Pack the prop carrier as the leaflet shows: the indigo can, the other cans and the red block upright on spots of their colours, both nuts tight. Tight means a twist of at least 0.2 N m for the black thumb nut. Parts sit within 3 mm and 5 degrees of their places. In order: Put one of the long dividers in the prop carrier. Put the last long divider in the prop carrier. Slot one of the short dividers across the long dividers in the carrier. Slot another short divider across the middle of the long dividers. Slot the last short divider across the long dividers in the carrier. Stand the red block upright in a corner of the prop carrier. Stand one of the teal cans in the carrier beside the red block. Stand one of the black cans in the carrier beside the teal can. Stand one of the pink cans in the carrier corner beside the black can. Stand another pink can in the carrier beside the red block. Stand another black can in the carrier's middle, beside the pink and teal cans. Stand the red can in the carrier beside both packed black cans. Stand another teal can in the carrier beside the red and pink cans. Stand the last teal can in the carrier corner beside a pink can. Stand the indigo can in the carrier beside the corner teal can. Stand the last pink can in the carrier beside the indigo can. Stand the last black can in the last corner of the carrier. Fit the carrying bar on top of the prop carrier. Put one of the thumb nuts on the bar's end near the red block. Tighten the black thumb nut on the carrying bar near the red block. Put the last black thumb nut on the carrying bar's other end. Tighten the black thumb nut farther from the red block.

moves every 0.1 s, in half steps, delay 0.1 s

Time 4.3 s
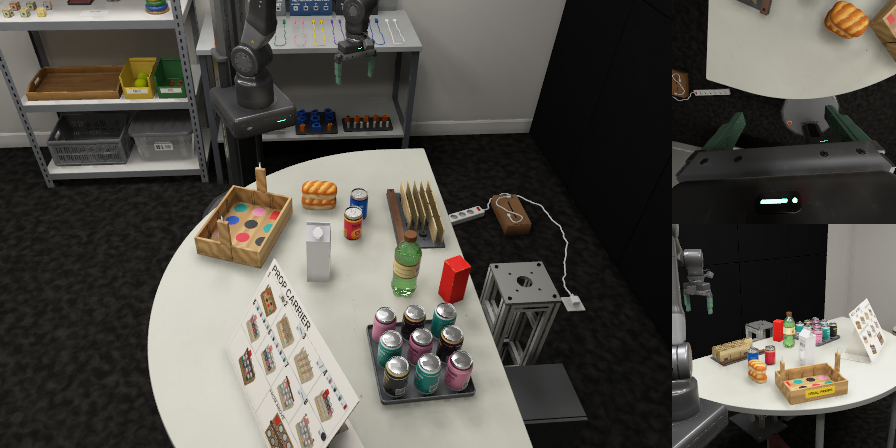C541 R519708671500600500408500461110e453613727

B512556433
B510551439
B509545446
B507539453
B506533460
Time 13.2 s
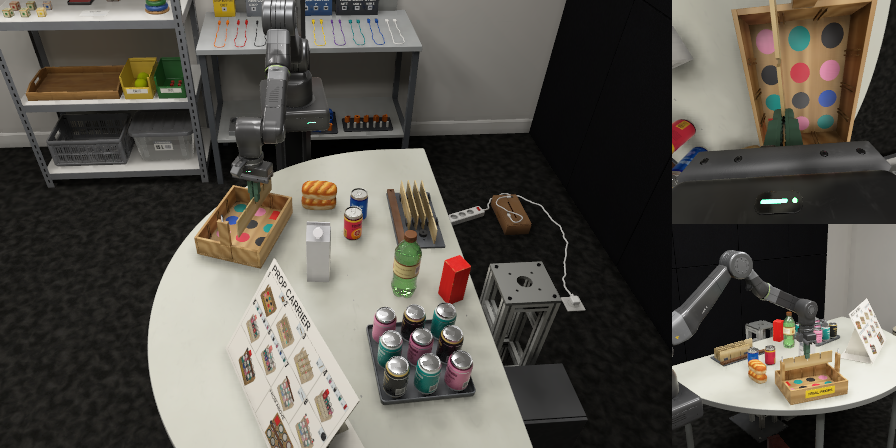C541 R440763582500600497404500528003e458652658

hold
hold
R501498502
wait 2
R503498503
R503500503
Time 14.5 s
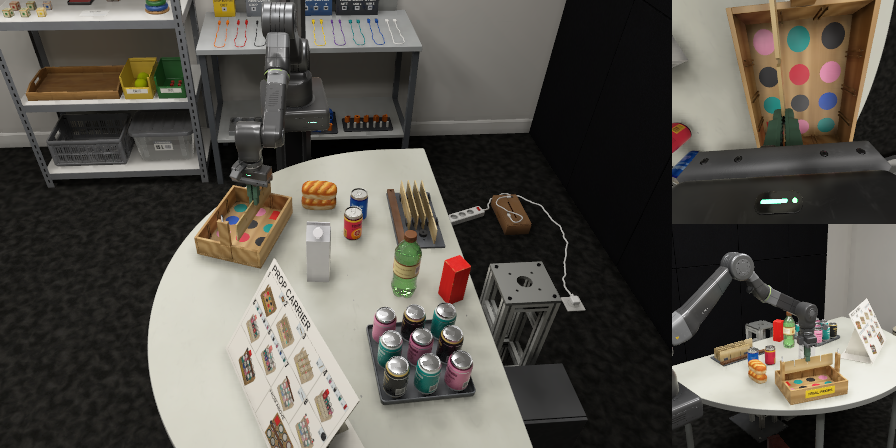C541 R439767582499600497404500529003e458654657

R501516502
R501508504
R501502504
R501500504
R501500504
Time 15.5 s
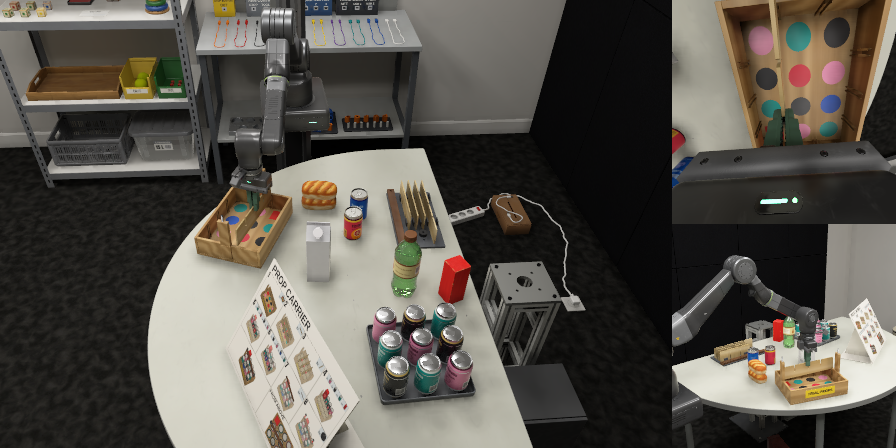C541 R439771582499600499404500529004e458657654

R500516500
R501524502
R501530502
R501534502
R501538502
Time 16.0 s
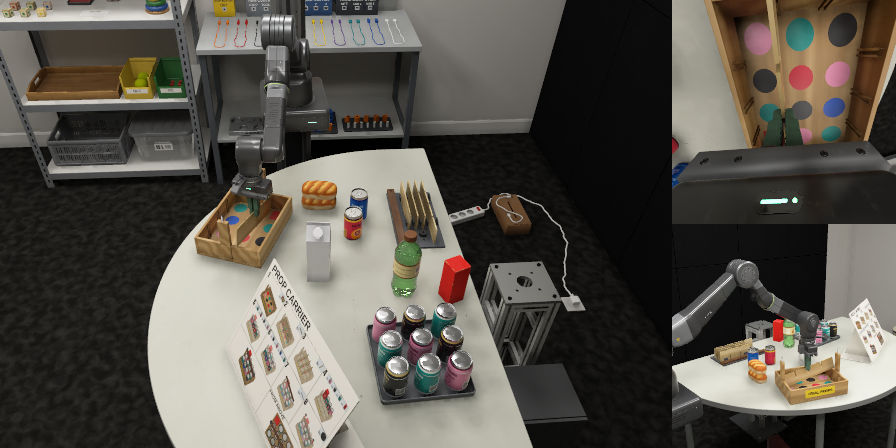C541 R439777582499600500404499529003e458661652

R501546504
R501546504
R500550504
R501542504
R501532504
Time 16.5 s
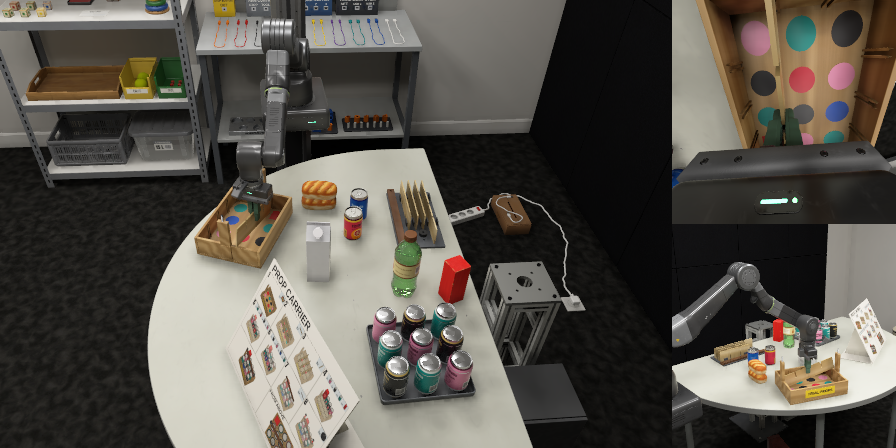C541 R439782582499600500404499529004e458664650

hold
hold
R501502502
R501488502506500498500
R500476500511500496500
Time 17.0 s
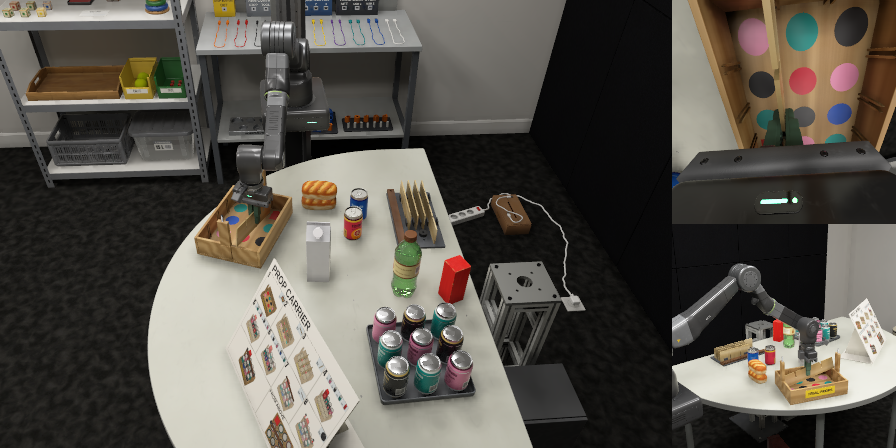C541 R439782581500600503404500529004e458664650

R500468500513500495500
R500466504513500495500
R500468504515500494500
R502472506514500497500
R503478507512500498500
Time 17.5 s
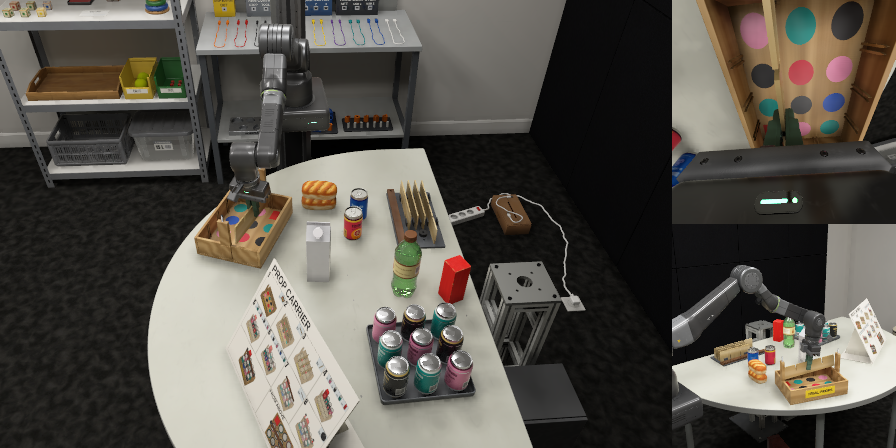C541 R439774582504599514404500529004e456666649

R504482509
R501488508504500499500
hold
hold
hold
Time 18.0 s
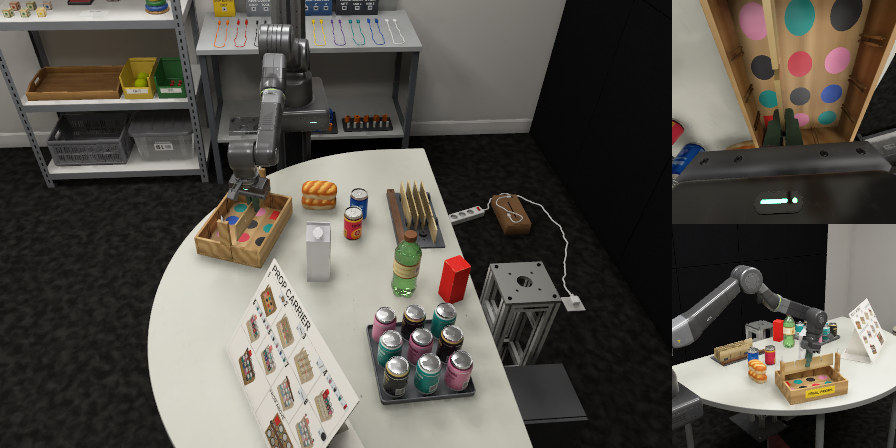C541 R440772583505598518404500529004e456666649

hold
R501504504
R501510504
R501510504
R501508504
R502504506
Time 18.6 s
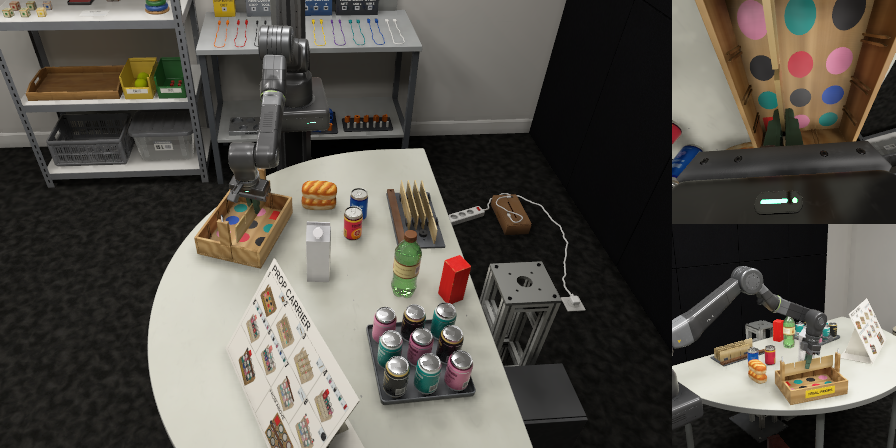C541 R440774583505598518404500529004e456667649

R503502507
R502500506
R501500504
R501502504
R501504504502500499500
R501506504
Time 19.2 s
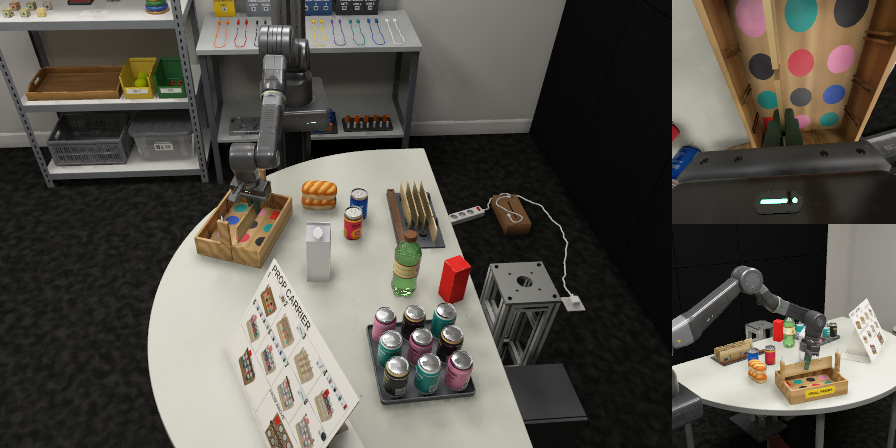C541 R440775584505598519404500529004e456667649

R501508502502500499500
R501510502504500499500
R501508502
R501508502504500499500
R501508502
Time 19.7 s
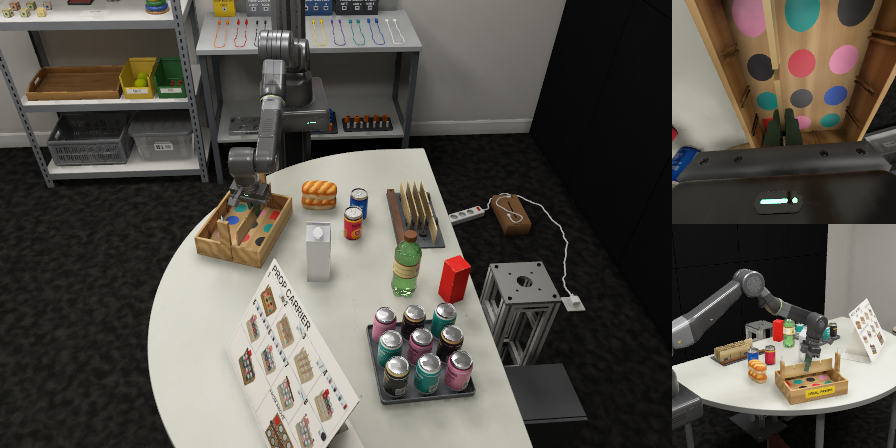C541 R440778584507597522404500529004e456670647

hold
hold
hold
R501508502
R501516502
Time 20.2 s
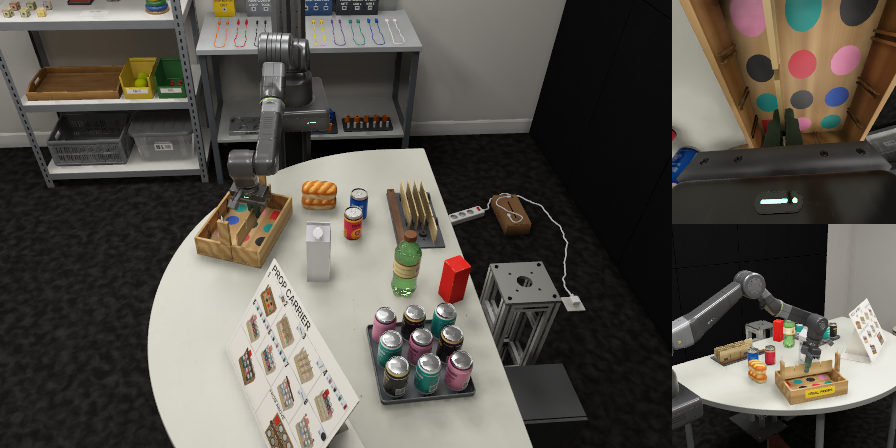C541 R440780584507597522404500529004e456671647

R501522502
R501522502
R501524502
R501526502
R501524502
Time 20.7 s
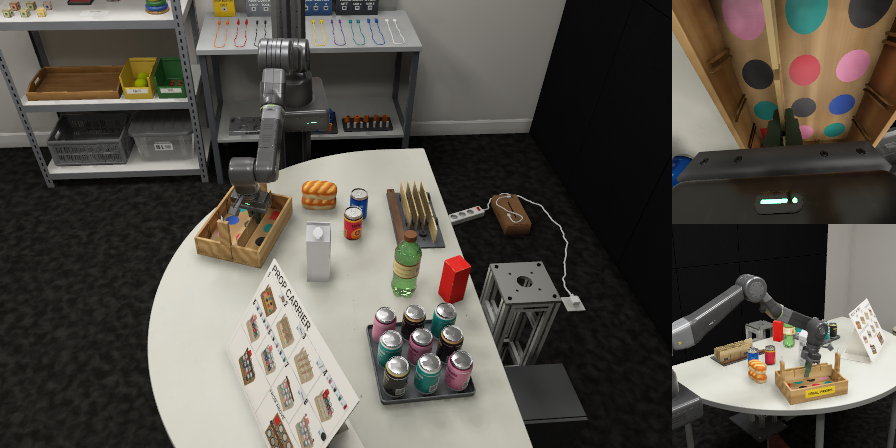C541 R440786584507597523404500529004e456676645

R501520502
R501514502
R501510502
hold
hold
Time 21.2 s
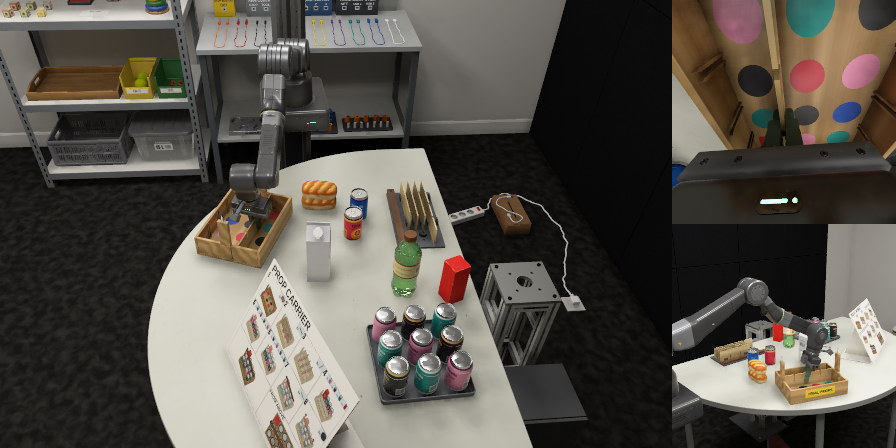C541 R440790584507597523404500529004e456678644

R501500502500500500510
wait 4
R501498502
hold
hold
R501484502
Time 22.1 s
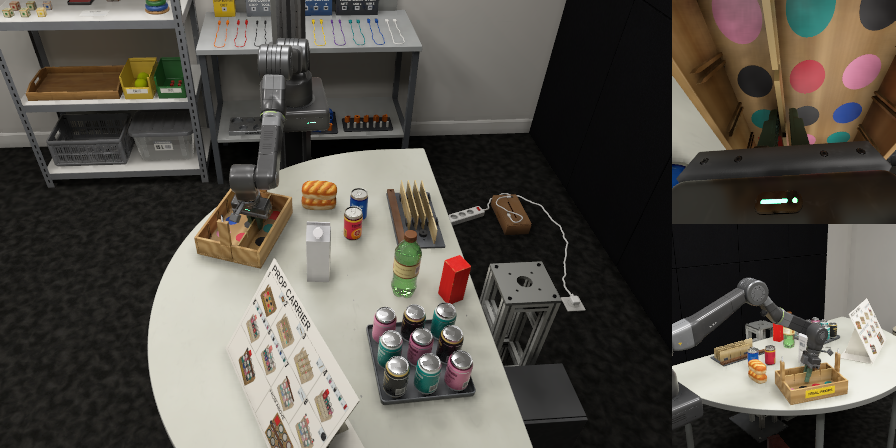C541 R440790584507597523404500529014e456679644

R501466502
R501442502
R503428501
R510428503498500501500
R524442506498498501500
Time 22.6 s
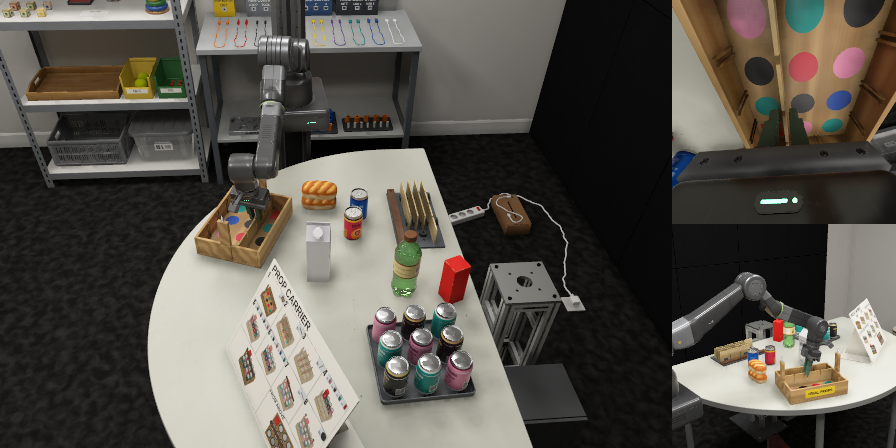C541 R440777584507597522404500529014e456669648

R555458511498496501500
R584470513496494501500
R609482517496492501500
R623492520494492502500
R627498521494490502500
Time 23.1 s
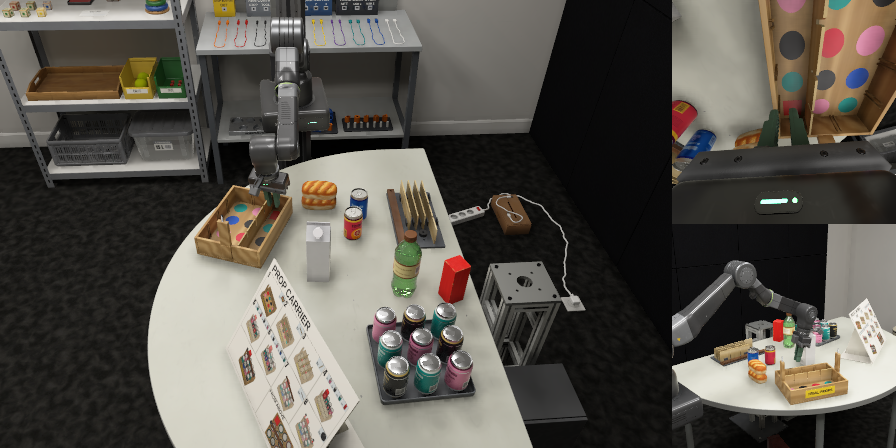C541 R464769587504598519403500523014e470659654

R625496521494490500500
R625498521494492500500
R627498519494492500500
R627498519494490500500
R625498519494490500500
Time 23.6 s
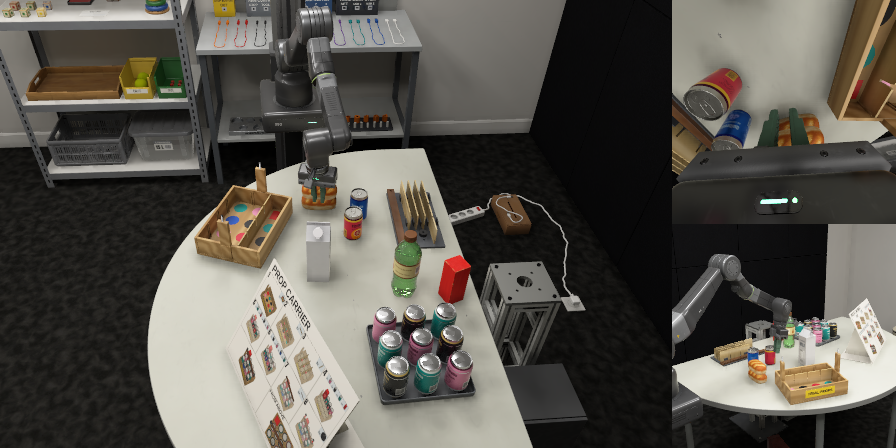C541 R499769592501599513401499514014e489656660

R625496521494490500500
R625498519493490498500
R625498519493490498500
R625498519496492500500
R625496519494492500500
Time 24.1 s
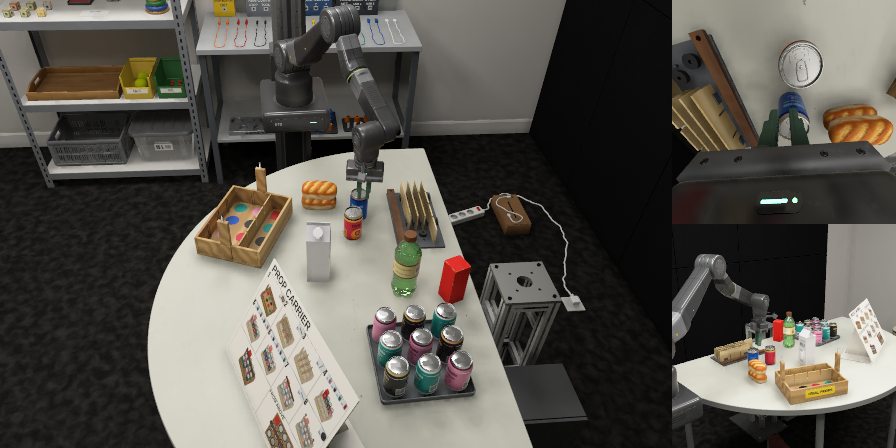C541 R530768597500600508400500506014e508659667

R625498519493490498500
R625496519493490498500
R622498518493490498500
R611498518495492498500
R594498516496494500500
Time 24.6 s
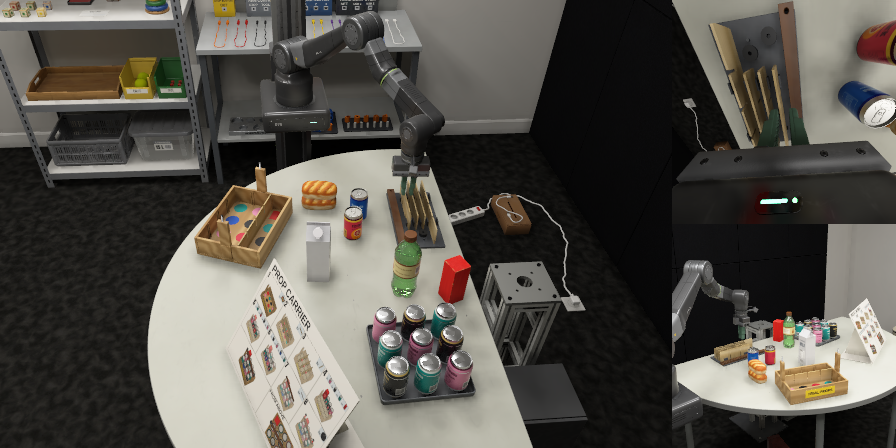C541 R565768602499600502400500497014e525668673

R564496512496496500500
R539496507497496499500
R516498503
hold
hold
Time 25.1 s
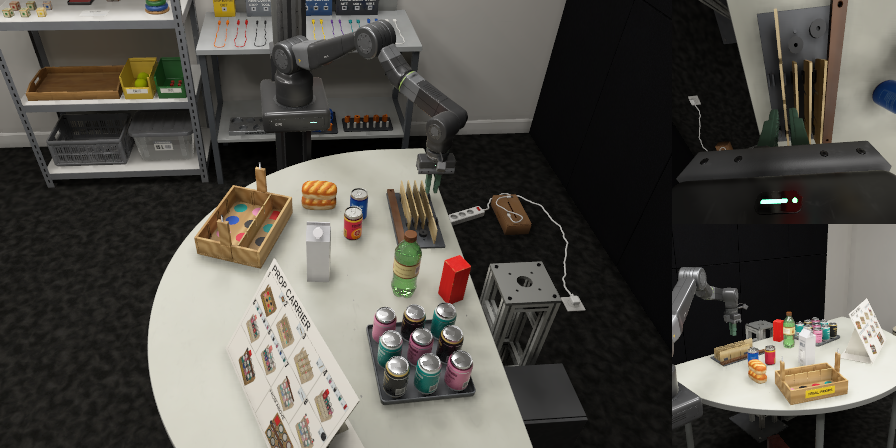C541 R578768604499600500400499494014e530673675

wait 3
R496496501
hold
R496496501
hold
hold
R498508501
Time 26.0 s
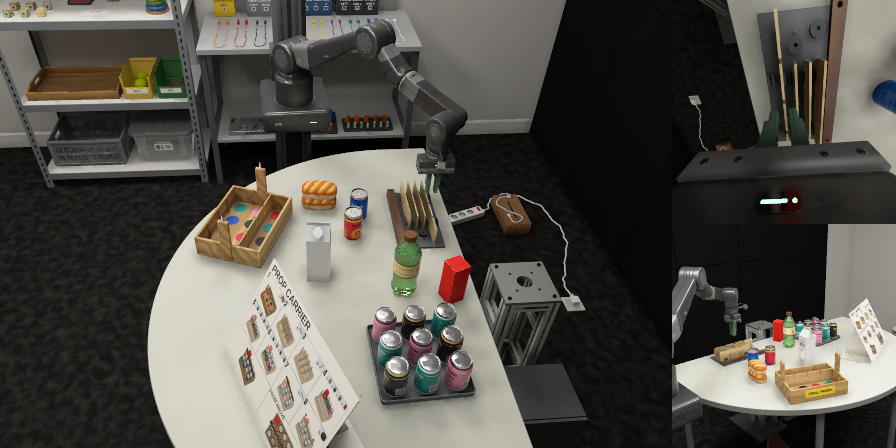C541 R577768604500600500400500494014e530672675

R498522501
R498540501
R499552503
R499554503
R499548503
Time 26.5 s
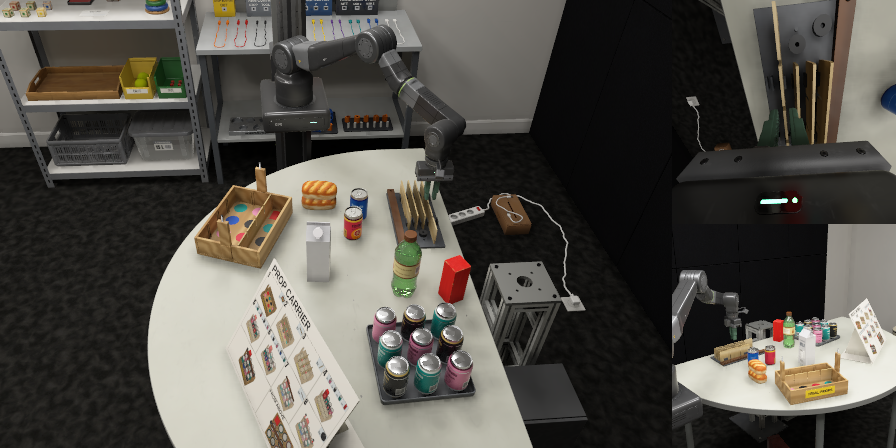C541 R577778604499600500400499494014e532679673

R496534501
R496520501499500498486
R498510501
hold
hold
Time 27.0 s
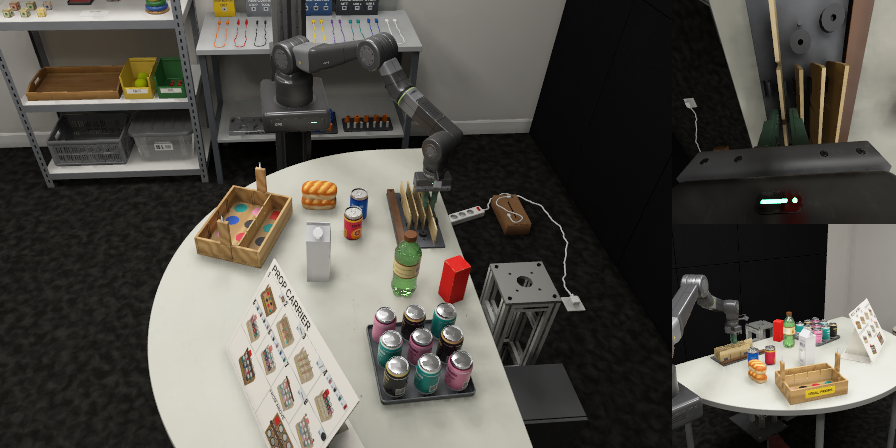C541 R577785604500600500400500494014e532682672

hold
hold
hold
hold
R499484503
R497468503
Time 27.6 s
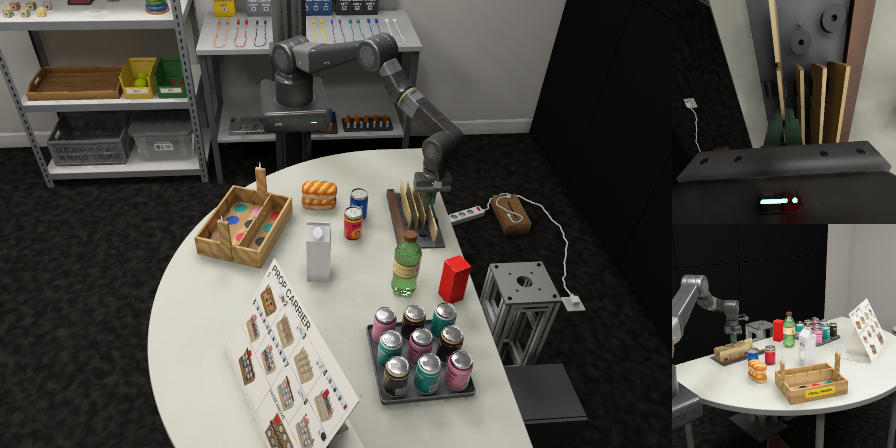C541 R577784604500600500400500494003e532681672

R496438501
R496414501
R493390503
R484378504
R468376506501502502500
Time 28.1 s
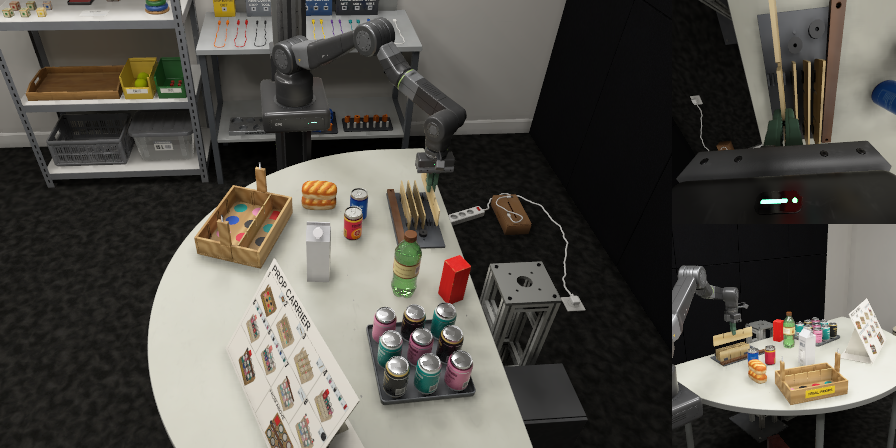C541 R575757604500600500400500494003e528667676

R452382509501504502500
R434392512500504500500
R416404516500504500500
R403418519500506500500
R392432519500508500500
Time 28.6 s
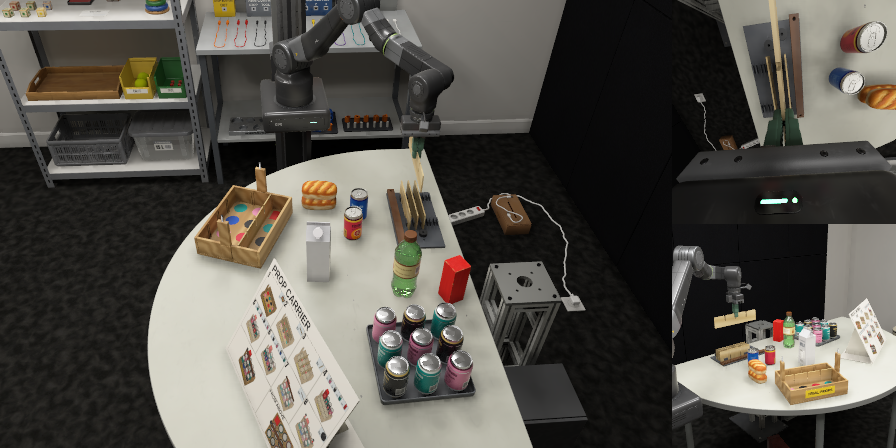C541 R554731608501600499400500499003e512644684

R384448520500508500500
R380458522501508502500
R379464520501508502500
R378468516498508501500
R376470510498508501500
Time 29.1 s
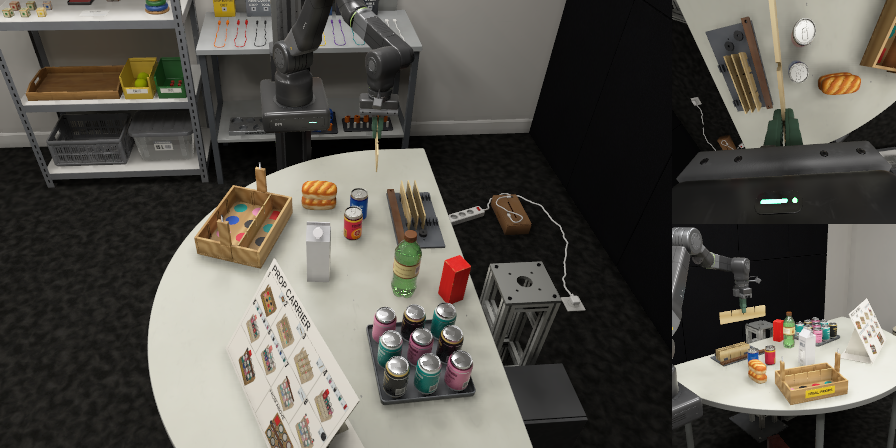C541 R525721612500600499400501506003e493628693

R374468505501508502500
R375468498501508502500
R375470491500508500500
R375468487498508501500
R377468480499508503500
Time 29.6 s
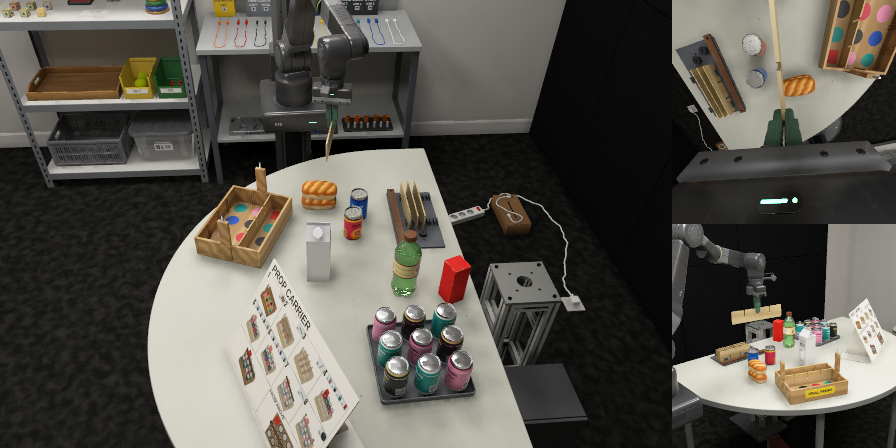C541 R491713610500600498401501513003e477621697

R379468475499508503500
R381470468500508500500
R382470463498508501500
R384474458499508503500
R385486456499508503500
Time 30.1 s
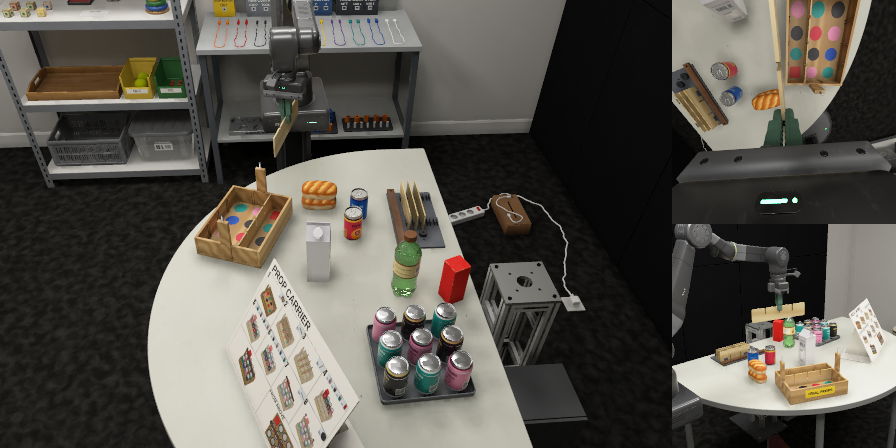C541 R456705600499600498402500521003e466623692

R389506454498508501500
R397532460498506501500
R410556465498506501500
R427582470498506501500
R440602478
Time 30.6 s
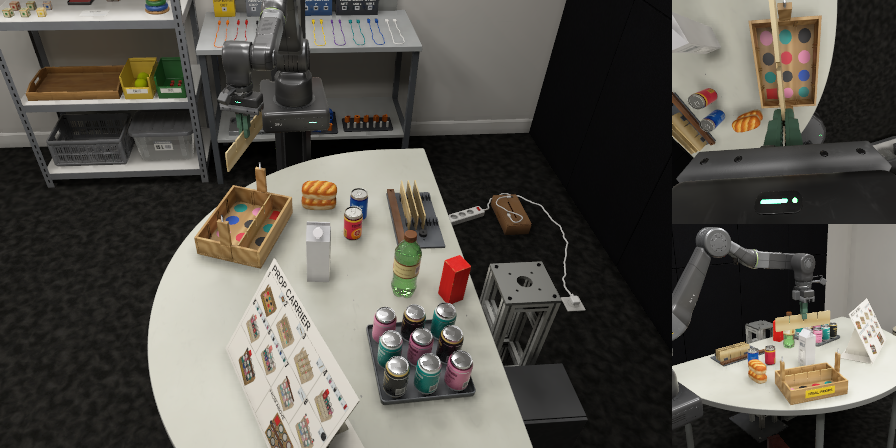C541 R431720589500600497404500527003e455632678

R456614485499502503500
R468620489
R480622493500502500500
R488622496
R493610498
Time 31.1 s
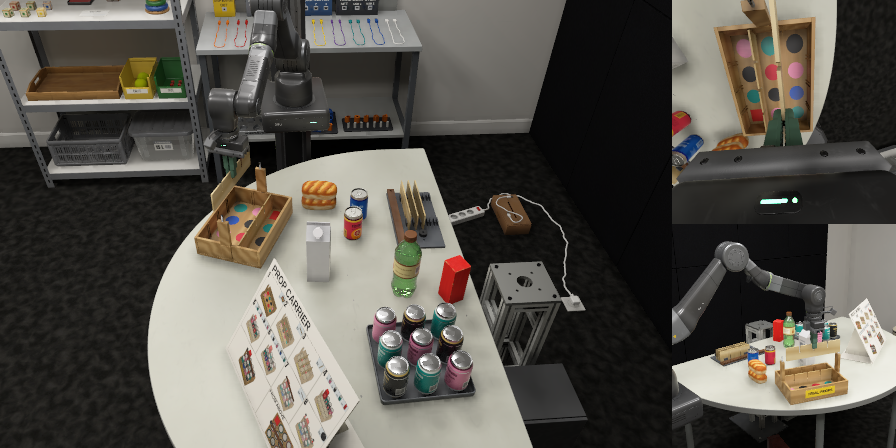C541 R423750586499600498404500528003e450645665

R496592500
R499564503
R501540504
R503516503
R503502501
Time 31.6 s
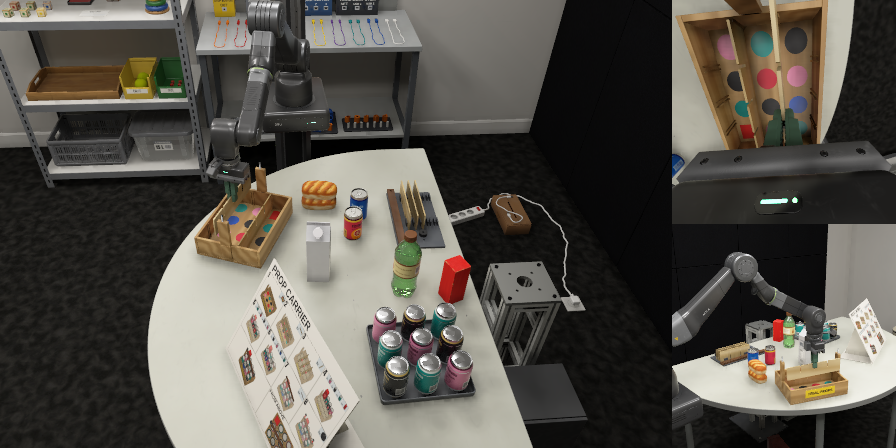C541 R423766586499600497404500528003e449653659

hold
hold
R501498502
hold
R503498503
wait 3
R503506501
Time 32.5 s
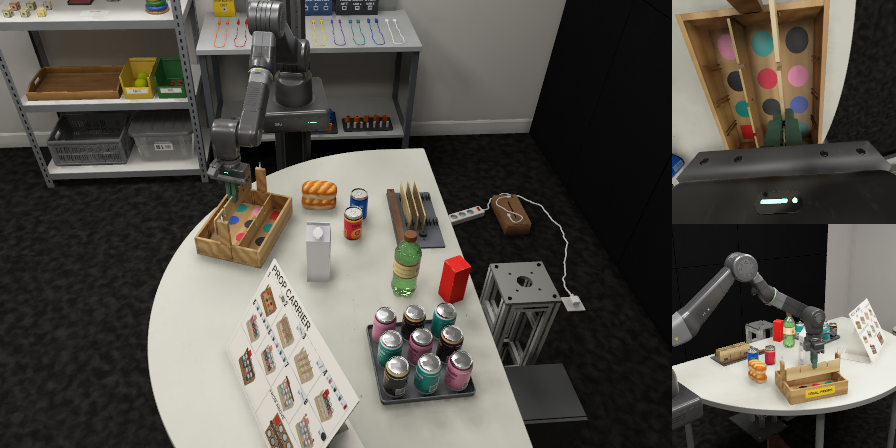C541 R423766586499600497404500528003e449652659

R504512500
R504514500
R503512501
R501510502498500501500
R501504502
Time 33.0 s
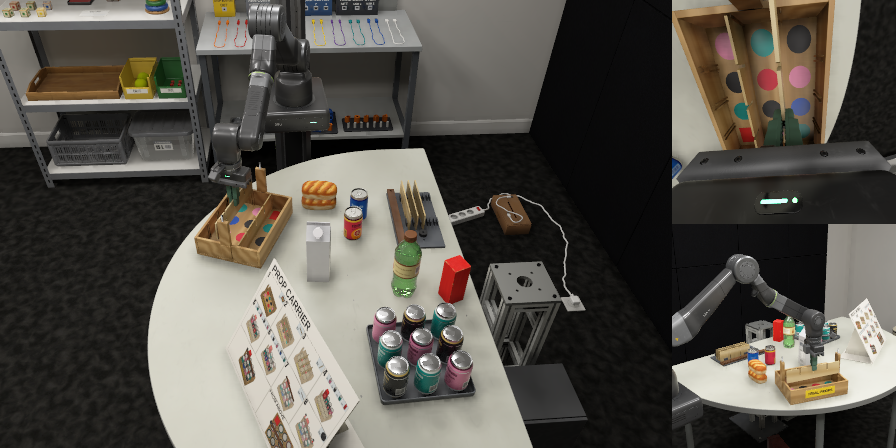C541 R424770586499600497404500528003e449654657

R501500504
R502498506
R501500504502500499500
R501504502504500499500
R500508500506500498500
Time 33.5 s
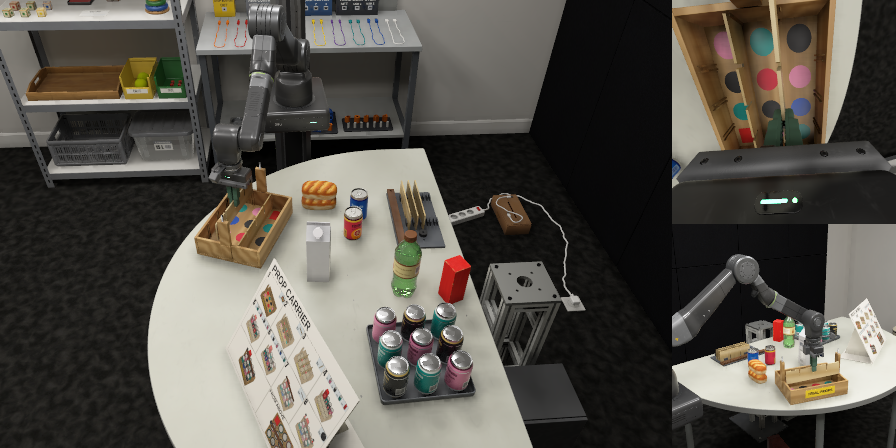C541 R424771586500600499404500528003e449655657

R500510500
R501512502
R501516502
R502526499
R501532497
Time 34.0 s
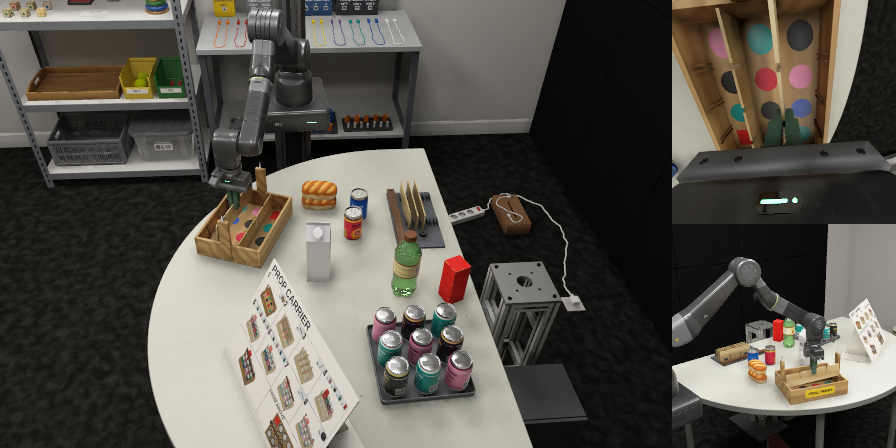C541 R424775587500600500404500528004e449658655

R500534496
R501546497
R500550500
R500552500502502499500
R501546502
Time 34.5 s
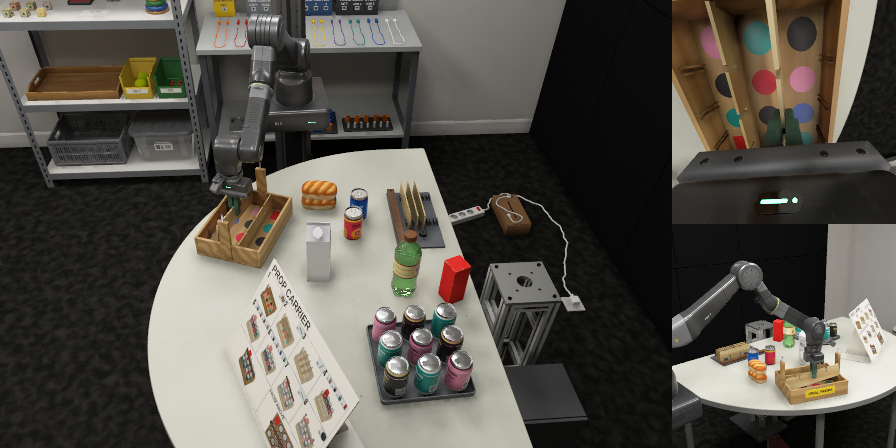C541 R424781586499600499404499528004e449662652

R501540502
hold
hold
hold
R501504504502500499500
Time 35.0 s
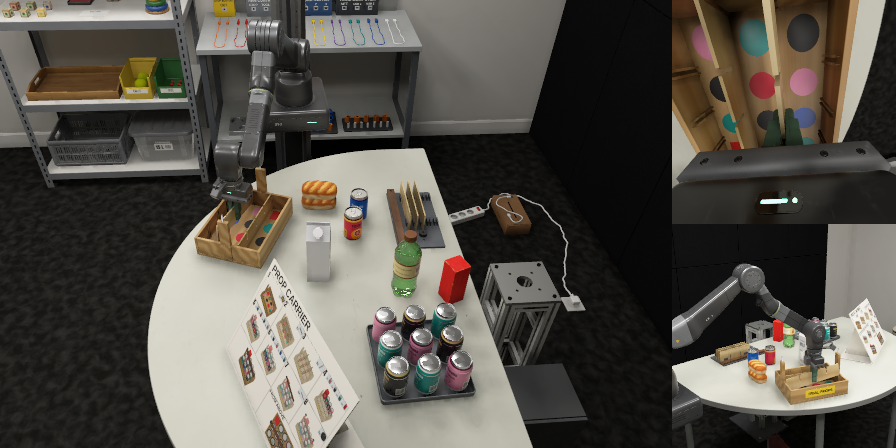C541 R424783586500600499404500528004e448664651

R501492504504500499500
R501484504506502498500
R499476503507502497500
R499468503508500499500
R500468500507500497500
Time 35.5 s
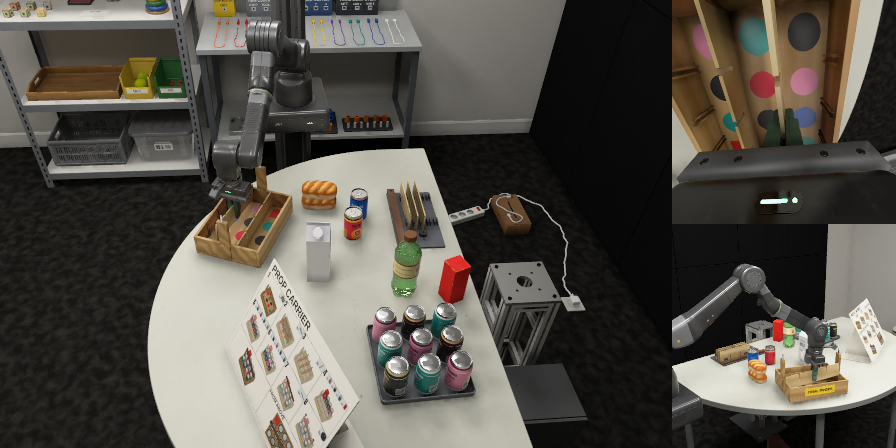C541 R423779586501600506404499529004e448663652

R502468499505500496500
R501466502503500497500
R501470502503500497500
R501478502
hold
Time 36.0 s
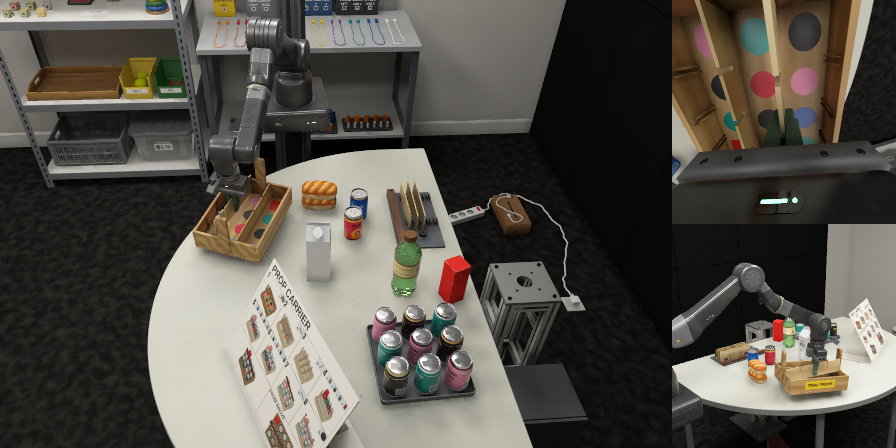C541 R423774586503599510404500529004e448662652

hold
hold
hold
R503500501497500499500
R503506501496500500500
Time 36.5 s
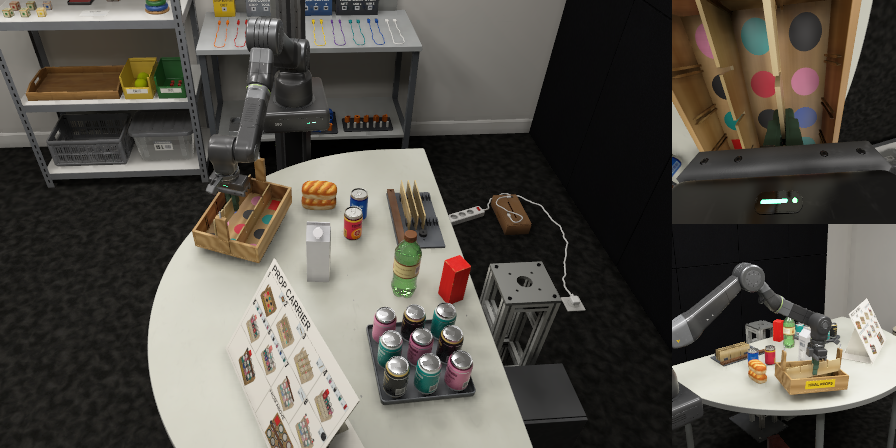C541 R423775586502600509404500529004e448662652

R503512503494500500500
R503514503494498500500
R503512501494498500500
R503510501494500500500
R503508501
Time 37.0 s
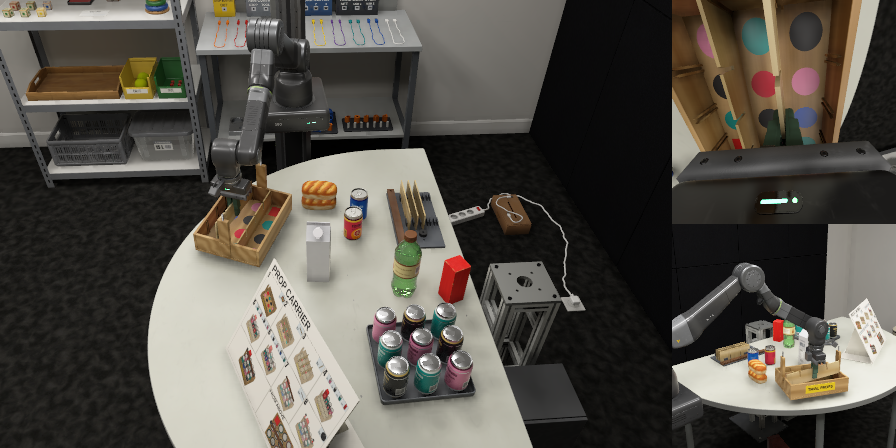C541 R423780586500600503404500528004e448662652

R503504501496500500500
R503504501
R501502504497500499500
R503502501
R503500501498500501500
